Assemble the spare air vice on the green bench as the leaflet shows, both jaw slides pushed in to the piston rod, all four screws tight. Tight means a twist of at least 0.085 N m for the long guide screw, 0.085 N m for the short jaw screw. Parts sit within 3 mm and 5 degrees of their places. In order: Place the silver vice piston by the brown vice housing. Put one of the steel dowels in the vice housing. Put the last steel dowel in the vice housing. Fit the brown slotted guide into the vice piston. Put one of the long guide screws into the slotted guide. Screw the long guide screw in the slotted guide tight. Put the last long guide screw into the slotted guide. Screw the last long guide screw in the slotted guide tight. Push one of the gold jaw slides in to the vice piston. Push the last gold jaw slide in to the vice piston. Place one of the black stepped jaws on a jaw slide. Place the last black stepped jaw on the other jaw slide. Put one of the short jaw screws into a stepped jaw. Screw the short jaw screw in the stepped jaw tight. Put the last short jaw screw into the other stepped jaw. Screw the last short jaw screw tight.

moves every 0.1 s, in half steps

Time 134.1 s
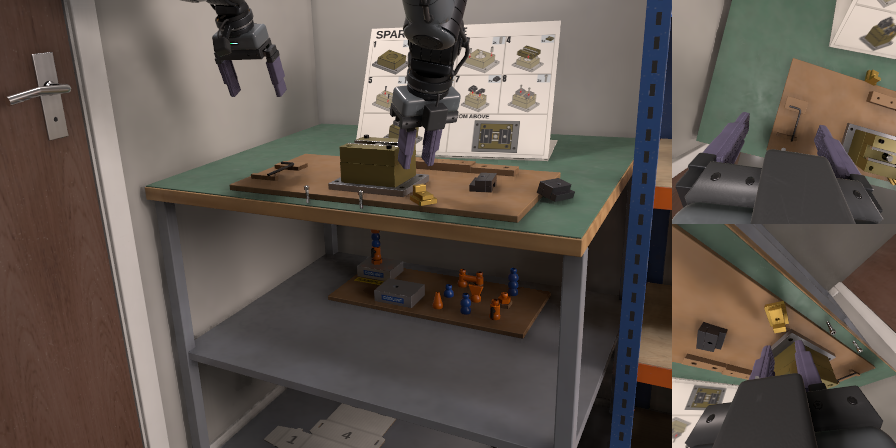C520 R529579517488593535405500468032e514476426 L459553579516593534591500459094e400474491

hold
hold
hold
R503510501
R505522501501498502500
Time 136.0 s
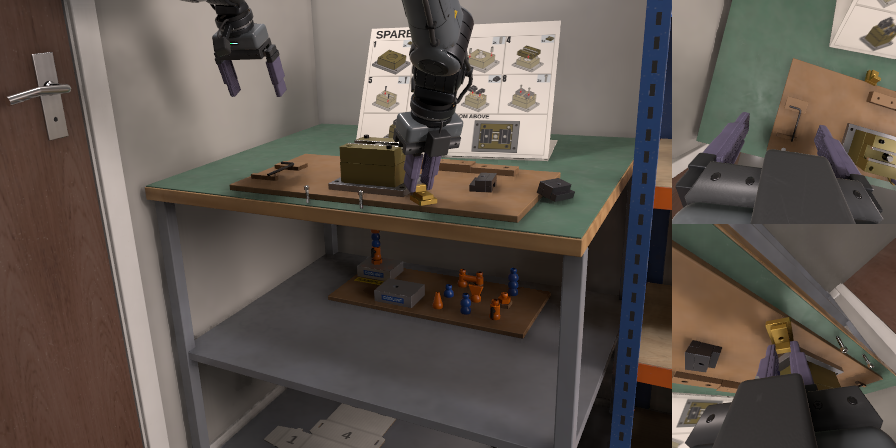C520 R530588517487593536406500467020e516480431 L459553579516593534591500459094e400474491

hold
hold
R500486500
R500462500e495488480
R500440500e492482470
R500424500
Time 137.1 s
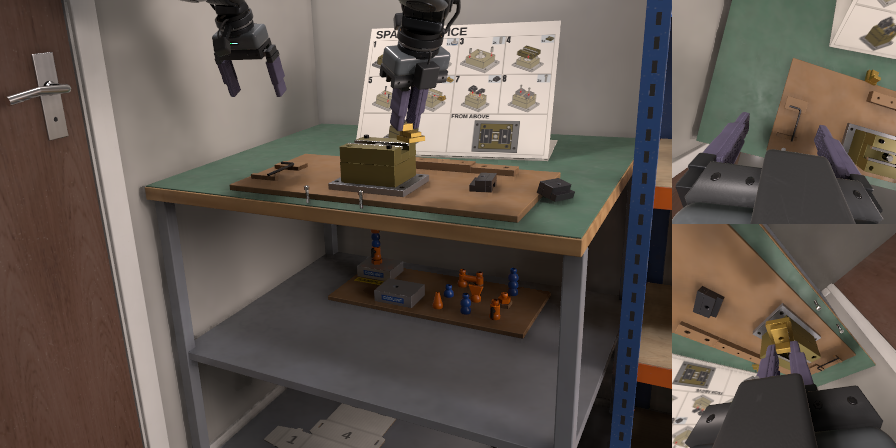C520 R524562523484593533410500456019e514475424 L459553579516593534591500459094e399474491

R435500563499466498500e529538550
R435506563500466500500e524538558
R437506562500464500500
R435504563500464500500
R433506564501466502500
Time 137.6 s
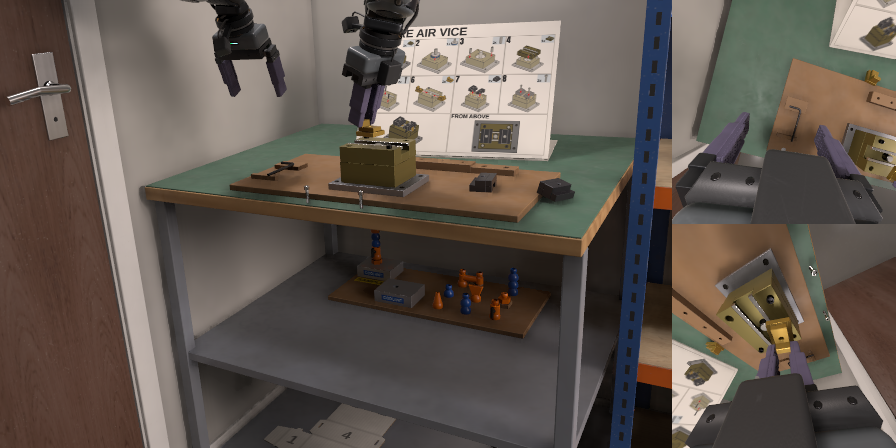C520 R508563539476594526427500431019e521485440 L459553579515593534591500459094e399474491

R438510560501468502500
R443516557501468502500
R456524544502474503500e502510566
R473532525502486503500
R489530509501494502500
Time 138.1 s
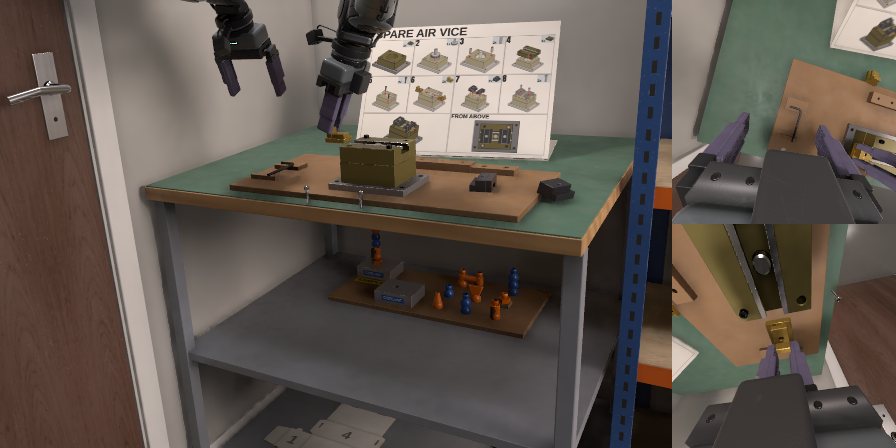C520 R493569554468593519449500414019e521489458 L459553580515593534591500459094e399474492

hold
R500502500
hold
hold
R504500500
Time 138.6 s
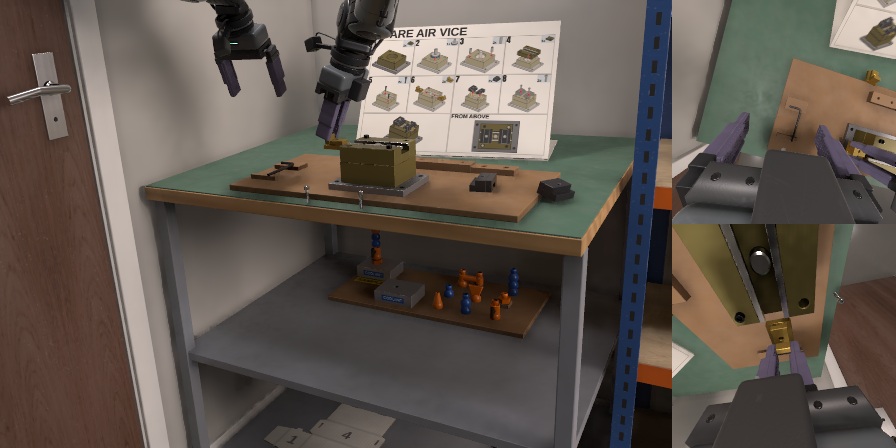C520 R492571554467593519450500413019e521489460 L459553579516593534591500459094e400474491

R508500498
R510500497499502498500
R510500497
R510500497
R510500494
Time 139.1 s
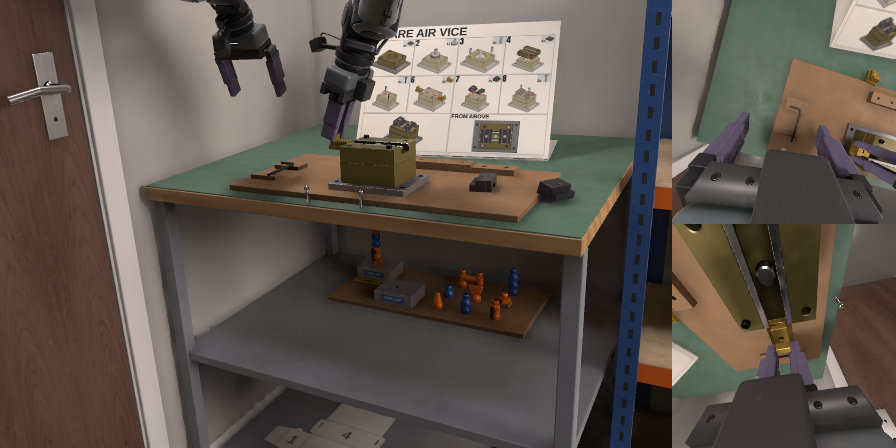C520 R495572553468593519449500414019e521489459 L459553579516593534591500459094e400474491

R509500492
R510498494
R510498494
R510500494
R510500494
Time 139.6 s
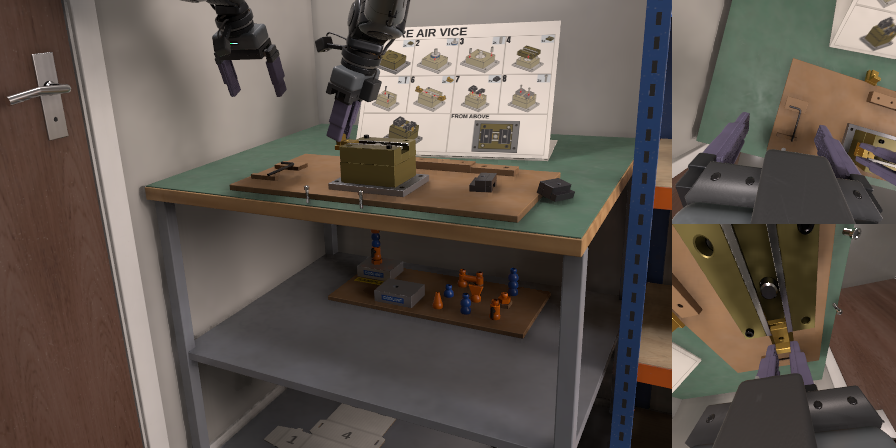C520 R498572551468593519449500414019e521489457 L459553579516593534591500459094e400474491

R509500495
R509500495
R510498494
R510498494
R509500495
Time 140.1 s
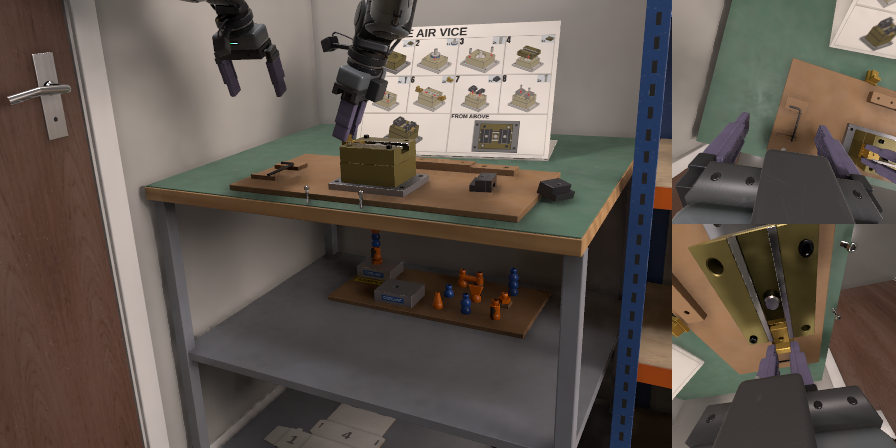C520 R500571550468593519449500414019e521489455 L459553579516593534591500459094e400474491

R509500495
R510500494
R510498494
R510498494
R509500495
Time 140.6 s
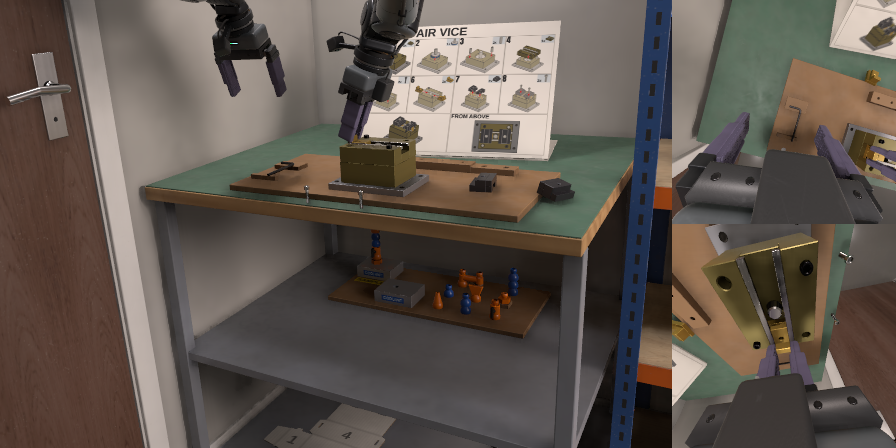C520 R503571548468593519449500414019e521488454 L459553579516593534591500459094e400474491

R509500495
R507500496
hold
R502498499
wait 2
R500500500500500500513
hold
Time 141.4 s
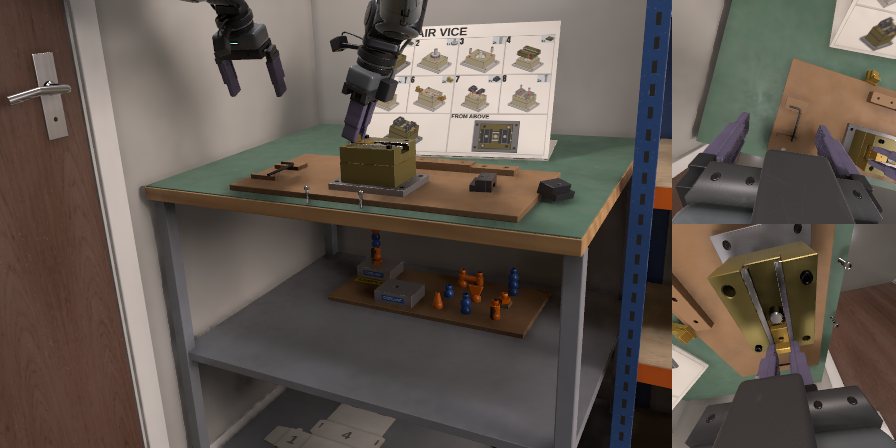C520 R504571547468593519449500414019e521488453 L459553579516593534591500459094e400474491

hold
hold
hold
hold
R500488500
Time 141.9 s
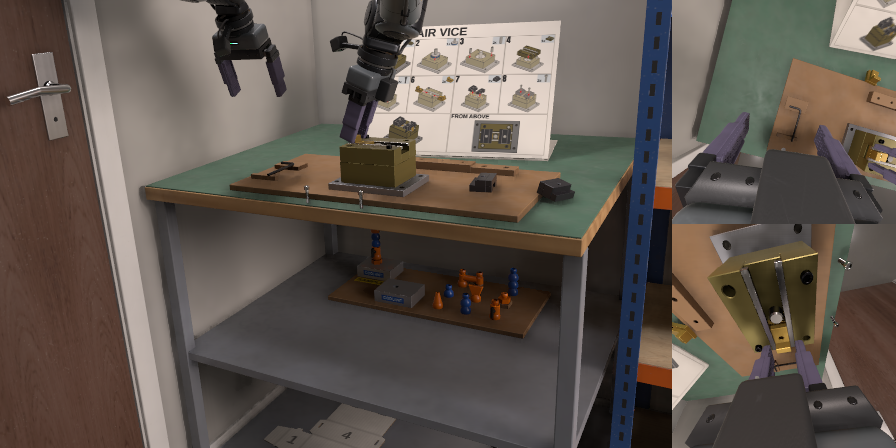C520 R504571547468593519449500414032e521488453 L459553579516593534591500459094e400474491

R500468500
R508460514503488494500e517504502
R523466540509468481500
R540486565512450470500
R544512576511438463500
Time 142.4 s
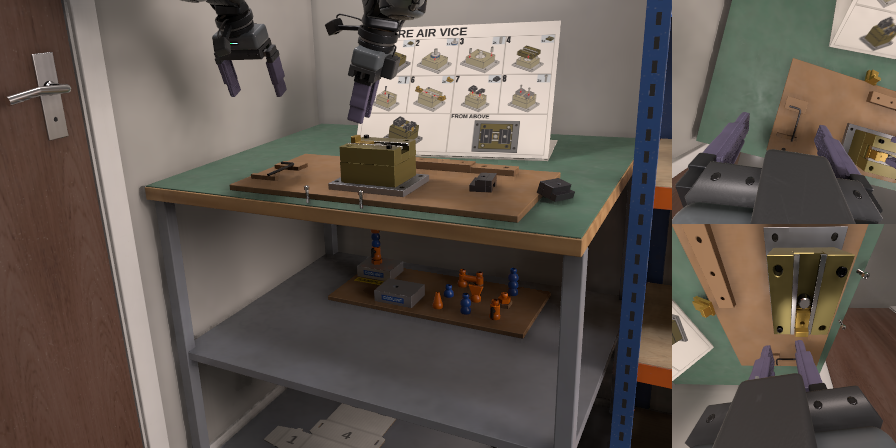C520 R509564555477596518470511405032e531491458 L459553579516593534591500459094e400474491

R547528581509434460500
R549534580506432462500
R551534579501430462500
R549530580498430462500
R546530579497432463500
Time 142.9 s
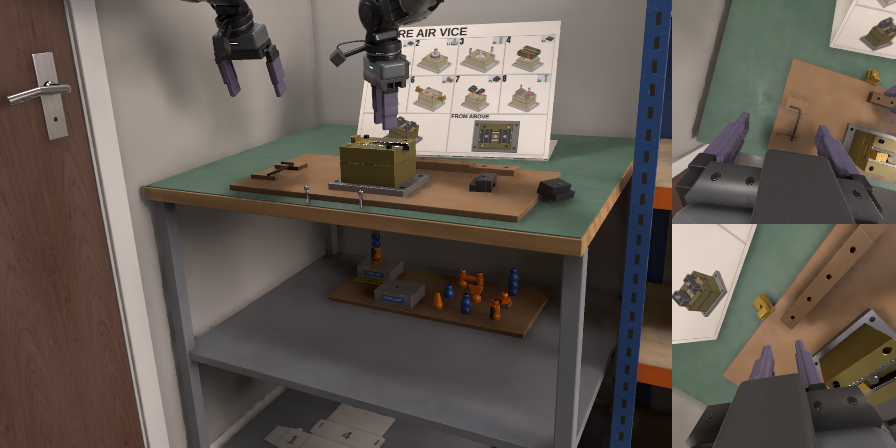C520 R521572575500599515533514407032e550488490 L459553579515593534591500459094e399474491

R544532576491436466500
R538532561490448471500
R525528539493466481500
R514522515497484490500
R506512503
